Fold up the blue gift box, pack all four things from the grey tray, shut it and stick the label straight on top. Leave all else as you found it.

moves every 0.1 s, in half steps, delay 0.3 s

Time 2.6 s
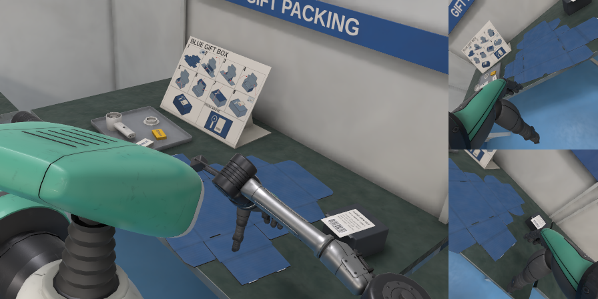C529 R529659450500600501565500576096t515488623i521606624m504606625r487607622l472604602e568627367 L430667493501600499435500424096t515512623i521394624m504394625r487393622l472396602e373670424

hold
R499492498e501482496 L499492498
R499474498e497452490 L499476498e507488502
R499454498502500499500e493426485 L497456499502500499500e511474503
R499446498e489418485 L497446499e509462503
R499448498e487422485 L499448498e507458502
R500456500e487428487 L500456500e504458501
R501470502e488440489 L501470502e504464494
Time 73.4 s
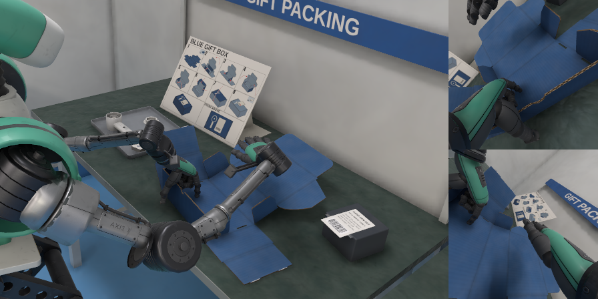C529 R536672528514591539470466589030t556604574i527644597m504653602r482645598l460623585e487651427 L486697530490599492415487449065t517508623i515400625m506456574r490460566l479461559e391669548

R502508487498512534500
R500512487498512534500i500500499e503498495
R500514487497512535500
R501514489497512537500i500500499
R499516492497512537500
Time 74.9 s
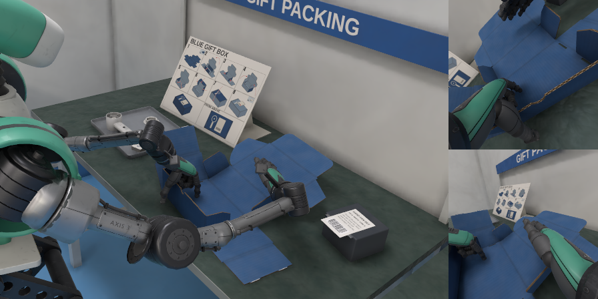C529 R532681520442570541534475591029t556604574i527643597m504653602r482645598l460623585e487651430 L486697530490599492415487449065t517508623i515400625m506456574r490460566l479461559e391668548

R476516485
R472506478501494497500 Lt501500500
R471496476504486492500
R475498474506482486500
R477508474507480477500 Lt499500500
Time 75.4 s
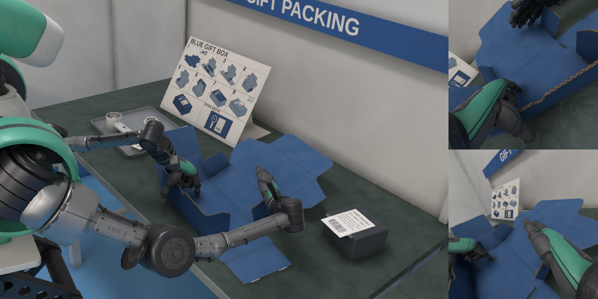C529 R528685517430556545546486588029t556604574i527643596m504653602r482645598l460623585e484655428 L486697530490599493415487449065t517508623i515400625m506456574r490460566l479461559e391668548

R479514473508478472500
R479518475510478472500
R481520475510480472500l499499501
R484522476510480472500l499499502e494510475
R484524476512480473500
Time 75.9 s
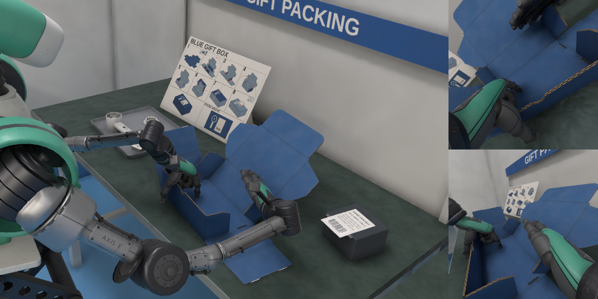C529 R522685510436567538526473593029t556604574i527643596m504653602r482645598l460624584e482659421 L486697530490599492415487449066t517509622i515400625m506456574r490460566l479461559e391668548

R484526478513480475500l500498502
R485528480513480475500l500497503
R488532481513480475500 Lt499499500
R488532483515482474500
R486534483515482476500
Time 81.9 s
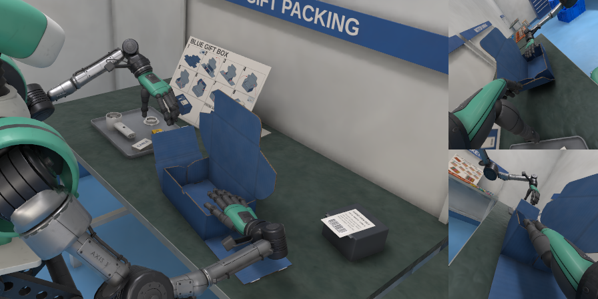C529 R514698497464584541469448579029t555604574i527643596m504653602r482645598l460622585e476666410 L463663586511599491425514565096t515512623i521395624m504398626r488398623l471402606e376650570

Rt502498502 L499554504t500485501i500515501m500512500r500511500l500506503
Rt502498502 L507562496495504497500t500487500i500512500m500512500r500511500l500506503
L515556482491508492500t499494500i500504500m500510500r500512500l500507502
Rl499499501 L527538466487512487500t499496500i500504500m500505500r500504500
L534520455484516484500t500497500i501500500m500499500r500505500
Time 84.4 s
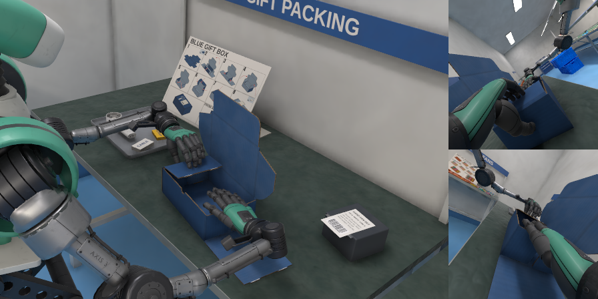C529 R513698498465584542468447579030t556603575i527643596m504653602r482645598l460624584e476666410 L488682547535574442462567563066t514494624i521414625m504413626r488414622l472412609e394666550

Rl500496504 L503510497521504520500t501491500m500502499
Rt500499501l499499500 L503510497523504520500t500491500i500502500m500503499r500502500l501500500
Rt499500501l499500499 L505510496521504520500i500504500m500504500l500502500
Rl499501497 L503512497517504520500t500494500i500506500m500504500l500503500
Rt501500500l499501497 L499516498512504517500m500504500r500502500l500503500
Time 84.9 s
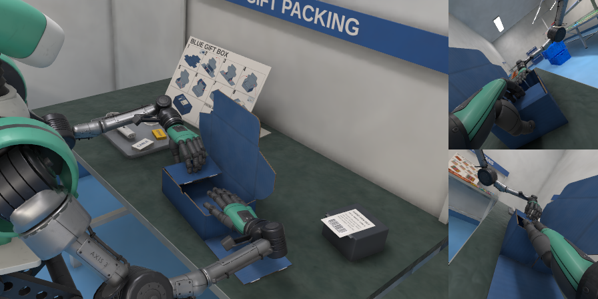C529 R514698498466584542468447579030t555603575i527643596m504653602r482645598l461621588e476666410 L488684546522586454456551574059t515489624i521416625m504414625r488418622l472417609e395664552

Rt500500501l499501497 L498518501507504517500t501494500i500504500m500504500r500503500l500503500
Rl499501498 L496518501506502517500i501504500l500503500
Rl500500498 L496516501507504517500t500495499i501504499m500503500r500503500l500503500
Rt501499501l500500498 L496516501507504517500t500495499i500504499m500503500r500503499l500503500
Rt500499501l500500497 L499512503505502515500t500495499i500504500m500503500l500503500
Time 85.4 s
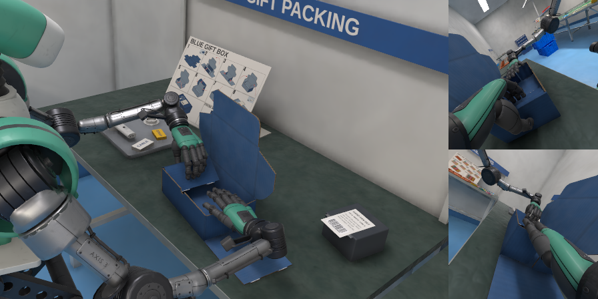C529 R514698497466584542468447579029t557604574i527643596m504653602r482645598l460623586e475666410 L487687546506593464452534581049t515484624i520421625m504420625r488421622l472421609e399660554

L497510505500502513500m500503500r500503500l500503500
Rt499499501 L497508505499502511500t501496500i500503500m500503500r500500501
Rl499503495 L497508505499502511500t501496500i500504500m500503500l500502500
Rt500498503l499501499 L497508503499502511500t501494500i500505500m500503500r500501500l500502500
Rt502498503 L499508504499502511500t501494499i500505499m500504499l500503500
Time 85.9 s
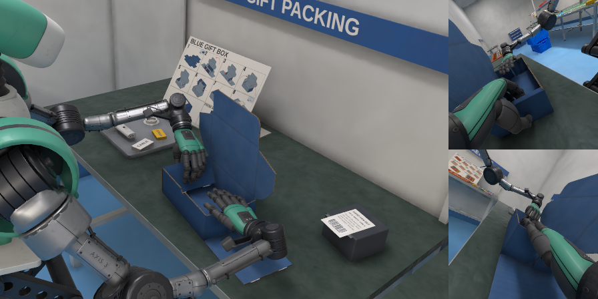C529 R514698497465584542469448579028t555605573i527643596m504653602r482645598l460623584e476666410 L485690547493594468450525583039t515478623i521425625m504423625r488424621l472426609e402658555

Rt503497503l500499503 L499506504499502509500t500493499i500506499m500505500l500503500
L497506503t500493499i500507499m500505500r500502500l500503500
Rt501498503l501499503 L496504501499502503500t500493499i500507499
Rt503497503l501498503 L496504501497502505500t501492498i500507499m500504499l501503500
Rl501497504 L498504501t501491498i500508499m500504499r500502500l501503500
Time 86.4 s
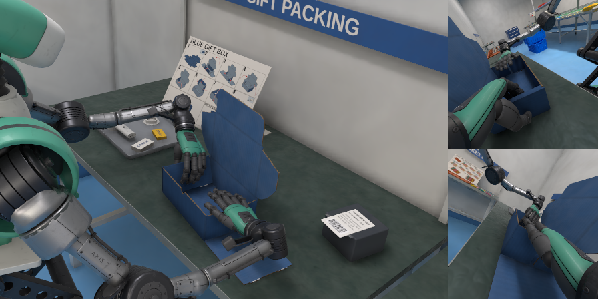C529 R514698497464584541469448579029t555604573i527643596m504653602r482645598l459625581e476666411 L484692548484593467449521584027t516471623i521430625m504428625r488425622l472429609e406655555

Rt501498503l500499501 L498504501497500503500t501491497m500504499l500503500
Rt499499503l500499501 L500504500499500503500t501490497i500507498m500504499r500502500l500503500
Rt502498503l500498502 Lt502489497i500507498m500504500r500502500l500503500
Rt499499503l499500501 L501502497t502489497i500507498r500502500
Rt499499503 Lt502488497i499507499m500503500r500503500
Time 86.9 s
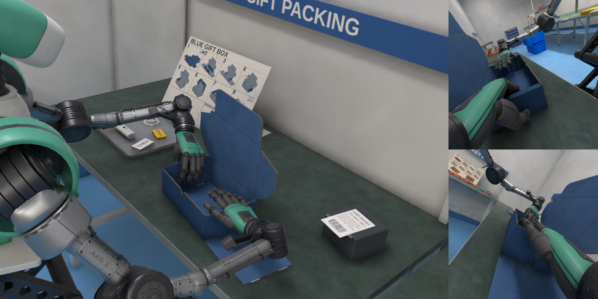C529 R514698498464584541469448579030t557603574i527643596m504653602r482645598l460624584e476666411 L483693548481592465449521584015t515465622i521437624m504434624r488428622l472434609e407654555

Rt498498503l499498502 Lt502487496i499509498m500503499l500502500
Rt500498502 Lt502485495i499510497m500504499r500503499
Rt500498502l500497503 Lt503483494i500511497m501504499r500503499l500503500
Rt501498502 Lt503482493i500510497l500501500
Rt502498502 L503504497t503481492i500509497m500503499
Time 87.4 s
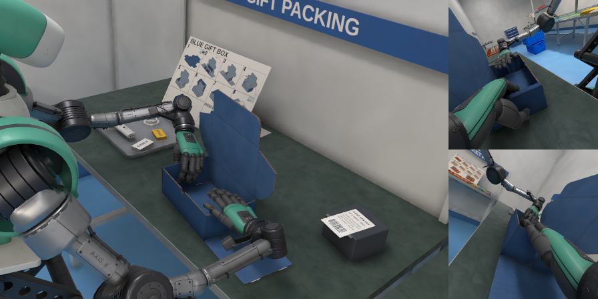C529 R513698497465584542469447579029t554604575i527643596m504653602r482645598l460623585e476666410 L483693548481592466449521584010t515463622i520439624m504438624r488431621l473437609e407654555

Rt503498502 L503510497t503480492i500509497m500503499r500501500l500501500
L503520495t503479492r500501500
L503528495498500501500t503478491i499510496m500503499
L503536495t503477490i499512495m500503499r500502500
L503530495t502477489
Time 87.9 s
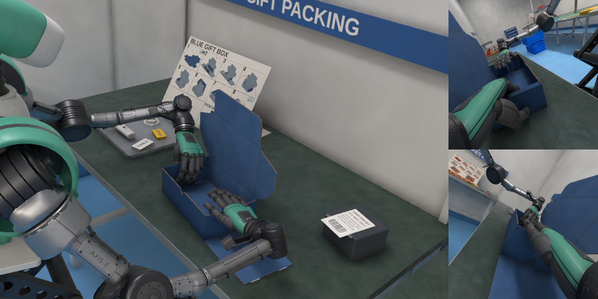C529 R513698497465584541469448579030t555603575i527643596m504653602r482645598l460622585e476666410 L483693549481592466450521584004t515462622i521442624m504442623r488434621l472438609e407654555

Rt500499501 L503518495t502476489i500513495m500504499r500502500l500501500
L502506493t502475488r500502500
L502498493t502474487i499514494r500502500
Rt499499502 L502492493t502473486i499515494r500502500l501501500
Rt502498502 L503484495t503472486m500505498r500502500
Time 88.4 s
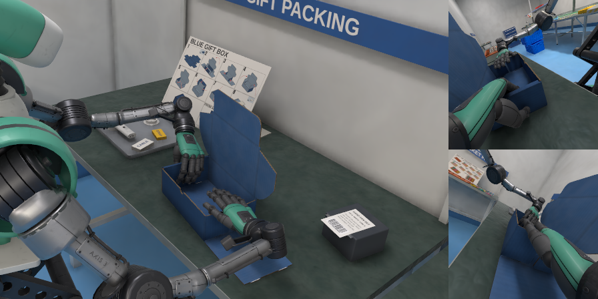C529 R513698497464584541469448579030t556604574i527643596m504653602r482645598l460622586e476666411 L483694549482593467451521585004t517461622i521442624m504442623r488436621l472439609e408653554

Lt503471485r500502500l500501500
Rt501498503 L505492496t504470484i498516493r500503499
Rt500499503 Lt504469483
Rl500500501 Lt504468482i499517492m501505497r500502500l500502500
Rt497499503 Lt504467482
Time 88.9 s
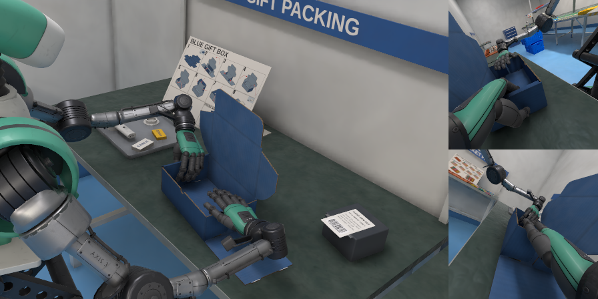C529 R514698497464584542469447579030t556604574i527643596m504653602r482645598l460622586e476666410 L483692548480592467451520585004t517461622i522442624m504443623r488439621l473440609e407654555

Rt494500503 Lr500501500
Rl500499501 Lt504468482r500502500
Rt497499502 L504506499t502475487i498513494m500503498l499501500
Rt498499502l500499501 L504518499t502480491i498510496m500502499r500500501
Rl499499501 L504526499t501484494i498508497m500501500l499500500
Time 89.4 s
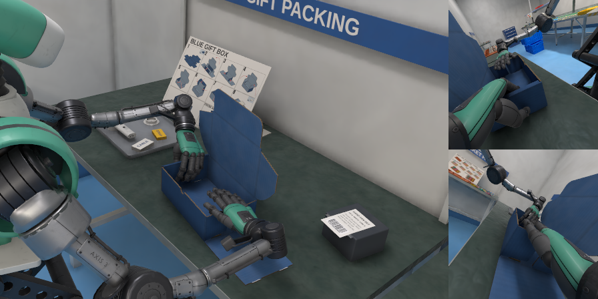C529 R513698497465584542468447579029t554604575i527643596m504653602r482645598l460624585e476666410 L483692548480592467451520585003t517461622i522443624m504443623r488442620l473441609e408654555

Rt501499501l499500500 L506524498t501487495i499507497m500501500l500499500
L506528498t500489496i500506498m500500499r500501500
Rl499500499 L504534499t499490497i500505498m500499500l501501500
Rt501499501 L503538497t498491497
L501542497
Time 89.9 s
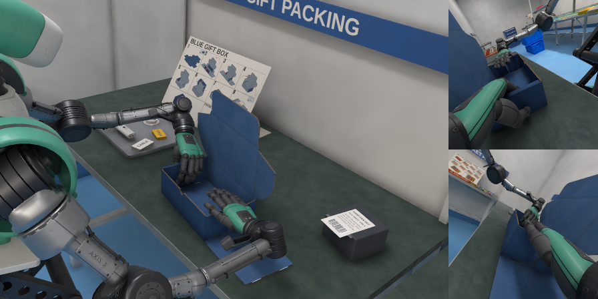C529 R513698497465584542468447579029t552604575i527643596m504653602r482645598l460623586e476666410 L483694549482592467451521585004t518461622i520442624m504442624r488442621l472441609e408654554

Rl500500499 L499542498t497491497i500504499
L499540498i500503499
Rt502499501l500500498 Lt497491497
Rt501500501l500500498 Lt497491497
Rl499501497
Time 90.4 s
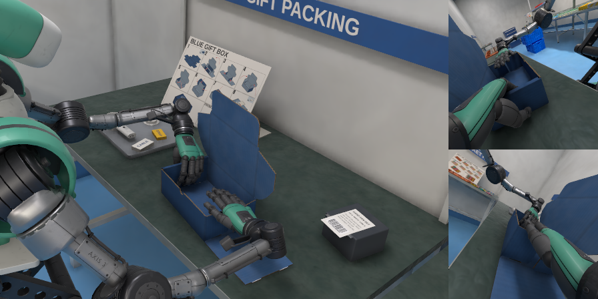C529 R513698497465584542468447579029t552604575i527643596m504653602r482645598l460622586e476666411 L484695549486594468452521585006t520463623i521443624m504441624r488443621l472442609e407654554

Rt499500501l499502496
Rt497500501l499502495
Rt498500501l499502495 L499530496t498496499i500501500
Rt498500501l499503494 L499520498494496513500t500499500i500500501l501500500
Rl500502495 L499510498495496510500t500501500i500499500m500499500r500499500l500499500
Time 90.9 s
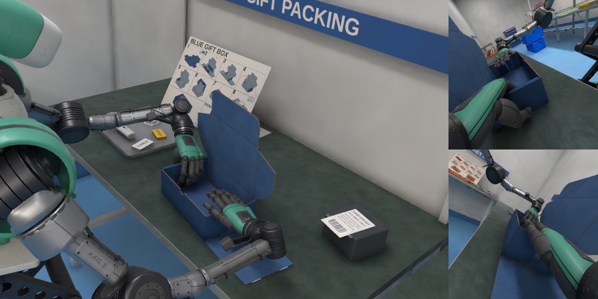C529 R513698497465584542468447579028t552605574i527643596m504653602r482645598l460623585e476666410 L484696549487594469452521585006t520463623i521443624m504441624r488443621l472442609e407655554

Rl500502494 L500500500496496508500t500501500i500498500m500498500r500498500l500498500
R501510502l499502495 L500492500497498505500t500502499i500497499m500497500r500497500l500497500
R500498500l499502495 L503482501498498501500t500502500i500497500m500496500r500496500l499497500
R499478498l499500500 L503470501503496497500t498510501i500490501m500491501r500487500l500487500e487496511
R501454491l501497505 L499456498510492493500t497516501i500484501m500485501r500487501l500485501e472500517
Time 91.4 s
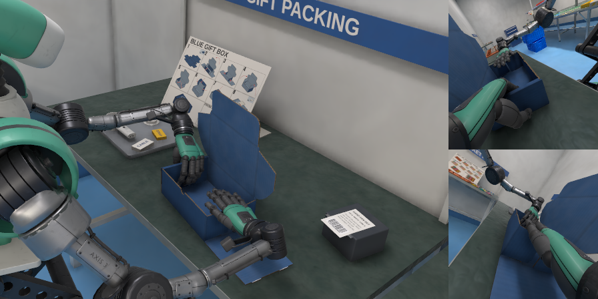C529 R513698497465584542468447579027t550606574i527643596m504653602r482645598l460627580e475666410 L484695548486594469451521584010t519466623i521442624m504440624r488442621l472441609e406656554

R503438484498504494500t504499500 L494442496518490490500t497520501i500480501m500481501r500484501l501481500
R508434479494508483500t505499499l501498504 L491432492523488486500t498520501i500480501m500481501r500482501l501482500
R516440478491512473500t505499499l500498503 L491430492527486485500t498515500i500486500m500486500r500485500l501487499
R522448478488514468500l500498503 L493430492527486485500t499509500m500492500r500488499
R525454481487516466500 L496446493521488487500l501496499
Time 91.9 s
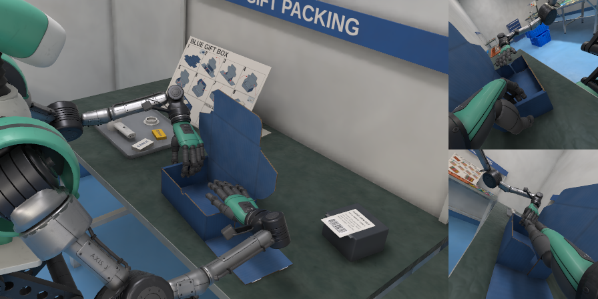C529 R514690496466585541469449580028t550605575i527643596m504653602r482645598l460625581e476665407 L484686549492597475447517583041t517481624i521425625m504424625r488427622l472424610e400656557

R527456481489514466500 L497472497i500499500
R527456481489514466500
R529456480487514466500 Ll499497499
R528456483487514466500
R528458483487514466500
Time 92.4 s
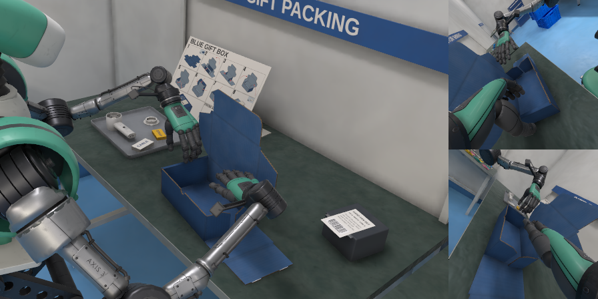C529 R521675489500594533467469589029t555604574i527643596m504653602r482645598l460623585e478661396 L483671548505600495440507579070t515496624i521411625m504411625r488410621l473410609e392656561

R520468485491512473500e510478478 L499500498
R510484493
hold
R500500500500500500500
hold
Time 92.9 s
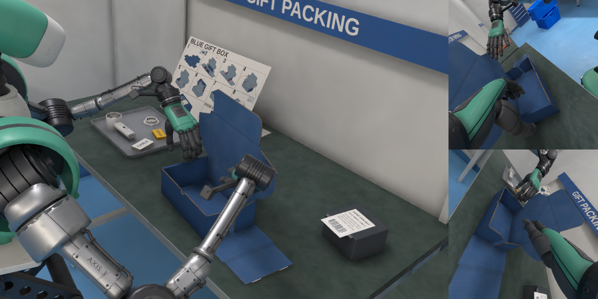C529 R529665485529593522473486595029t555604574i527643596m504653602r482645598l460623585e481655389 L483671548505600494440507580070t515496624i521411625m504410625r488410621l473410609e392656561

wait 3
R497500499 L498498501
R496500499
hold
R500500500
hold
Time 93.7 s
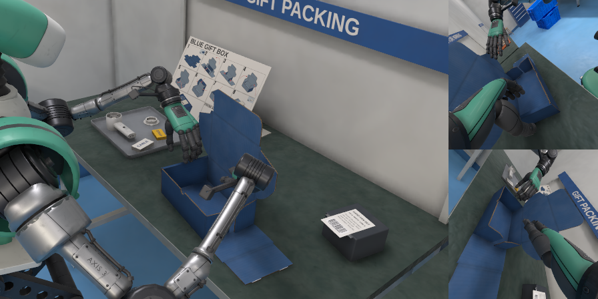C529 R529665484529593522473486595029t555604574i527643596m504653602r482645598l460623585e481655389 L483671548504600494440507580070t515496624i521411625m504410625r488410621l473410609e392656561

Ri500500501
Rt511492504i498495506m500492508r500499502
Rt523467520i494484516m499453524r501480515l501492508
Rt515437538i491476520m500408508r504427519l506459520
Rt481414545i491469520m502404469r507401485l515425502
Rt441413531i494476513m503439450r506423455l517427469
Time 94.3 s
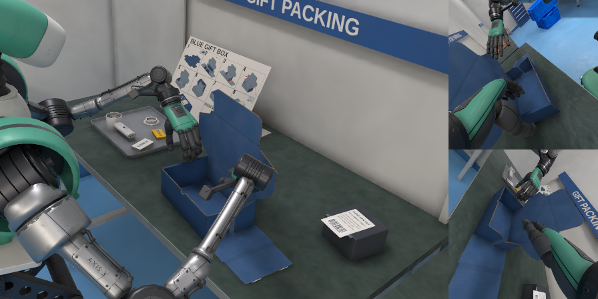C529 R529665484529593522473486595029t560600577i526641600m504648607r482644599l460623585e481655388 L483671548504600494440507580070t515496624i521411625m504410625r488410621l473410609e392656561

Rt444443514r504466453l506457459
Rt465470499l506489470
Rt487489497m500499496l504500493
R501500497t495502500i500497501r500500496l502501496 L501500496
R509500482t498510501i500492502m500500499l501501498 L512496477506498498500
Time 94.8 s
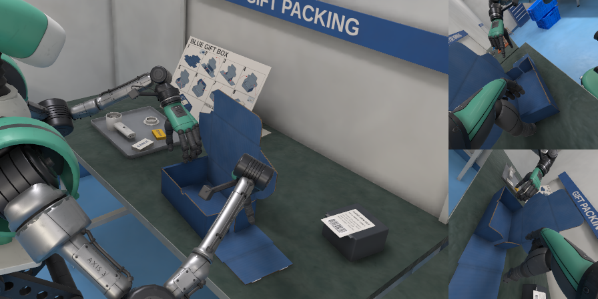C529 R529665484529593522473486595065t522495625i515607623m506544577r490541572l476538566e481655388 L483671548504600494440507580070t515496624i521411625m504410625r488410621l473410609e392656561

R519500467t499514500i500488501 L523494459511494494500
R524506458t500511497i500485497r500500499 L528494449513494494500
R523514461t500509492i500488493 L528500449512494492500
R521524466t500511485i500488486 L526514456510494493500
R518530471t501510485i501488485 L522526464510494493500
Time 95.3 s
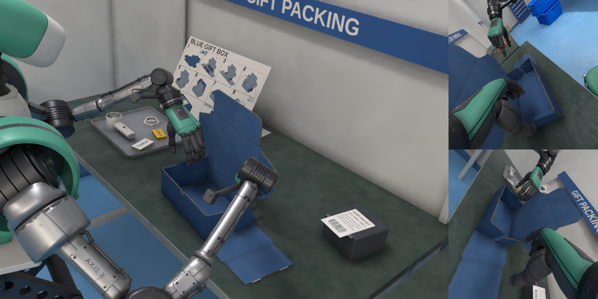C529 R531665481530593522473486595057t515499625i515598625m506543574r490540567l479539560e480654386 L485671544506600498439505579070t515496624i521411625m504410625r488410621l473410609e394657560

R517536474t501511490i501489490 L519538473509494495500
R515538476t500503498i500498500r500500499 L513546481507496496500
R514538477t500510497i501493497m500500498r500500497l501500498 L508552491505498496500
R512538477t500501499i500498499m501500500r500499500l501500500 L503556497
R512540479t500502498i500500498m500500501r500500501 L503554501502500499500
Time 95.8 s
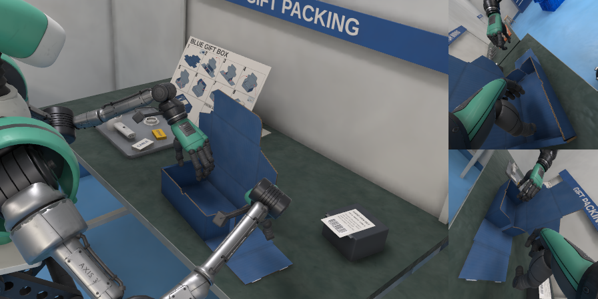C529 R537673472529593522473486595027t516517608i516575608m506543574r490540566l478539560e478654382 L492677533512599509434501575070t515496624i521411625m504410625r488410621l473410609e396660556

R513542481500498500500t500499499i500498499m500500501r500500501 L503550501
R512542484t500507498i501491497m500500498r500501498l500500498 L503546503
R506544487t500499500i500499500m500501500r500501500l499500500 L501542502
R503546495t500499501i499503501m500500501r500500501l500500501 L500534500
R500546500l500500501 L500524500
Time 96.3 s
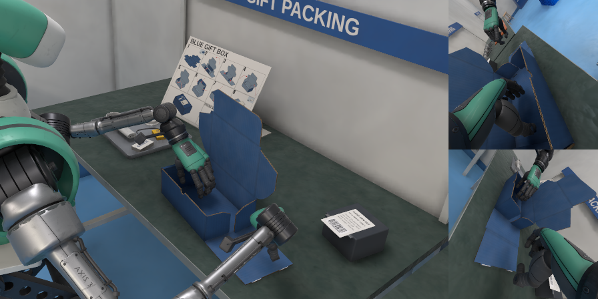C529 R541683466529593523472486595022t516521606i517572607m506543574r490540566l479539560e475656380 L494690532513599511434500575070t515496624i521411625m504410625r488410621l473410609e393663554

R497542503 L498518501
R497538503 L498516501
R499532503 L498514501
R500528500 L498516501
R502524499 L498520501
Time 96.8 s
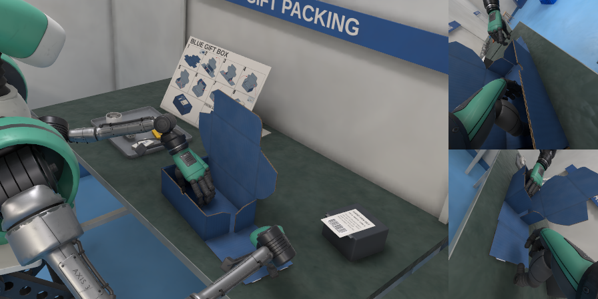C529 R541695465529593523472486595022t516521607i517572607m506543575r490540566l478539560e472659381 L494697533513598511434501575070t515496624i521411625m504410625r488410621l473410609e392665552

R500522500 L498524501
R501518502 L499526503
R503514501 L499530503i501499501
Rt501500500 Li502499501
R503508503
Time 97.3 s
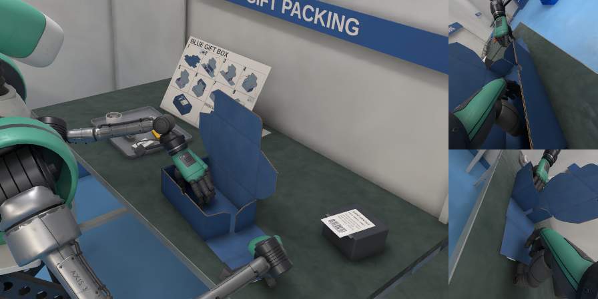C529 R540702465529593523472486595022t516521607i517573607m506543575r490540566l478539560e471661382 L494698532515598510434502575071t515497624i520411625m504410625r488410621l473410609e391665552

R503508503 Lt501498500
Li502498500
hold
R501508508t502499501 Li503498500
R497508511 Lt501497501i503498500
R497506516t502499501
R497506516t502499501 Lt501497501i503497501
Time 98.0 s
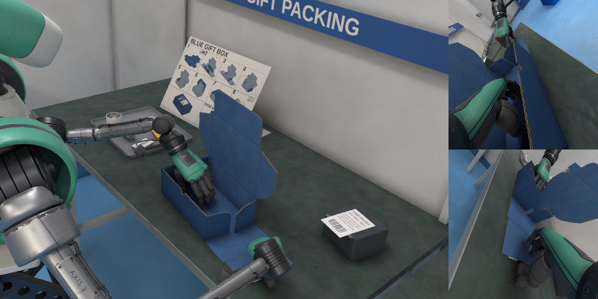C529 R541702465530593522472486595021t516522606i517573607m506543575r490540566l478539560e471661383 L494698532515598510434502575071t514497624i520411625m504410625r488410621l473410609e391666552

R497506516
R497504516t502500501 Lt501496500
R496492514506500504500
R497478511512500505500t503503500 Lt501497500i502497500
R495466512516500505500 L498532501504500505500t500493501i500501500m500502500
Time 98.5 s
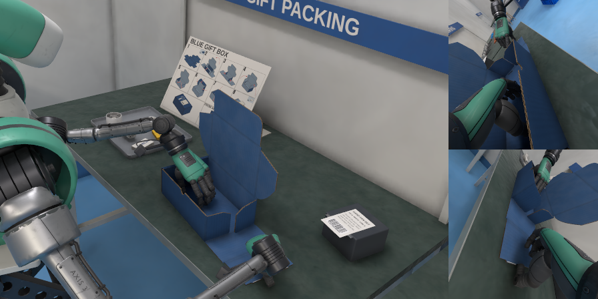C529 R540702467530593522472487595024t516519607i517573607m506543575r490540566l478539560e471662383 L494697532515598510433502575071t515497625i521412626m504410625r488410621l473410609e391666552

R494462514516500505500t502506497 Lt500490501i500503500
R492462520516500505500t502507497 Lt500492500i500502500
R491466524514500506500t502508496 Lt501493500i501501500
R488470527515500508500t503509496 Lt501495500i501500500m500499500
R486472530517500507500
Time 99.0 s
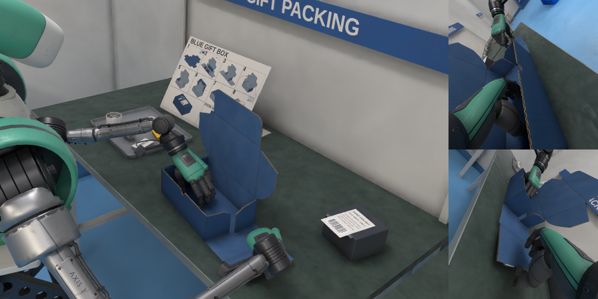C529 R539696468527591530472477593027t516516609i517573607m506543575r490540566l478539560e470662382 L494698532515598510433502574071t514498624i520412625m504412625r488410621l473410609e391666552

R483478533517500507500t504508497 Lt501497500
R484484535514500506500t504506498 Li501499500
R490496526509500503500t504504500
R497506516505500503500 Lt502499501i501499501
R499510509t503500502
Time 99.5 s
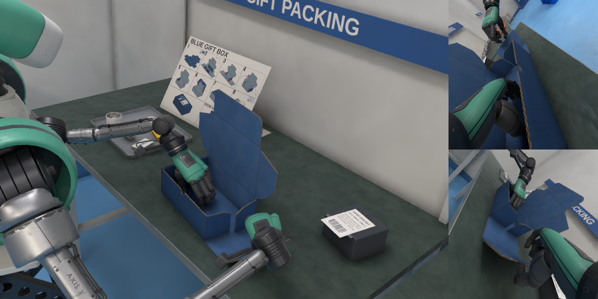C529 R536686472524587543474464589020t516522604i517573607m506543575r490540566l478539560e469663383 L494698532515598511433502575068t513495624i520413625m504411625r488410621l473410609e391666552

Rt503498503
Rt502500503i500497500 Lt502500500
R498514513t501502504i500495501
R499516521i501495500
R498520526i501495500
